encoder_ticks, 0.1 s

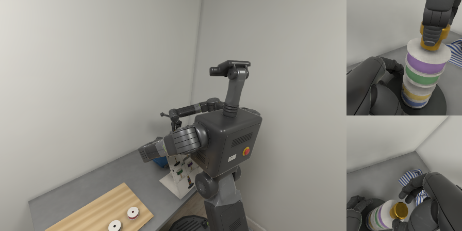R joints 84 14 -104 78 55 -92 120, 552 -98 160, 1 0 -100, 64 -77 0, 38, tips 15 21 124, 23 74 125, 6 73 125, -10 40 62, -21 39 56. L joints 50 13 -79 58 58 -14 50, 554 -75 28, -5 -67 -74, -99 14 -6, 89, tips 15 5 124, 24 -99 126, 7 -99 125, -10 -40 66, -21 -39 59. Torso joints 394. Base. Camera -401 576 828, 75 -52 -41, -54 -84 6
3009,2207,867,2939,2668,1006,3416,38,15,21,124,23,74,125,6,73,125,-10,40,62,-21,39,56,2613,2195,1145,2709,2711,1888,2622,89,15,5,124,24,-99,126,7,-99,125,-10,-40,66,-21,-39,59,394,0,0,2048

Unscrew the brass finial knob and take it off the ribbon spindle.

2972,2104,928,2730,2742,863,3582,37,15,20,124,23,74,125,6,73,125,-10,41,64,-21,38,57,2607,2193,1147,2704,2700,1895,2621,85,8,1,124,24,-98,125,6,-98,125,-10,-40,66,-21,-39,59,394,0,0,2048
